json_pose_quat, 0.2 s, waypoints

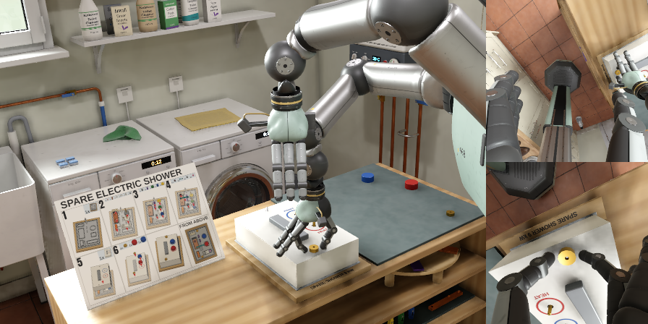R 423 -288 119, 1 0 -100, 96 26 1, 33, tips 0 -26 145, 23 100 132, 0 24 147, -23 96 135. L 483 -29 440, 0 0 -100, 0 -100 0, 126, tips 0 76 145, 23 -74 147, 0 -74 147, -23 -74 147. Base. Camera 494 999 903, 7 -92 -38, -100 -5 -6
{"right": {"position": [0.423, -0.288, 0.119], "rotation": [0.003, 0.606, 0.795, 0.001], "gripper": 0.033, "thumb": [0.000, -0.026, 0.145], "index": [0.023, 0.100, 0.132], "middle": [0.000, 0.024, 0.147], "ring": [-0.023, 0.096, 0.135]}, "left": {"position": [0.483, -0.029, 0.440], "rotation": [0.001, -1.000, 0.000, 0.001], "gripper": 0.126, "thumb": [0.000, 0.076, 0.145], "index": [0.023, -0.074, 0.147], "middle": [0.000, -0.074, 0.147], "ring": [-0.023, -0.074, 0.147]}, "base": [0.000, 0.000, 0.000]}

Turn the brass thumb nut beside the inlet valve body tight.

{"right": {"position": [0.423, -0.289, 0.120], "rotation": [0.002, 0.392, 0.920, 0.002], "index": [0.023, 0.102, 0.130], "middle": [0.000, 0.025, 0.147], "ring": [-0.023, 0.101, 0.130]}, "left": {"rotation": [0.000, -1.000, 0.000, 0.001]}}
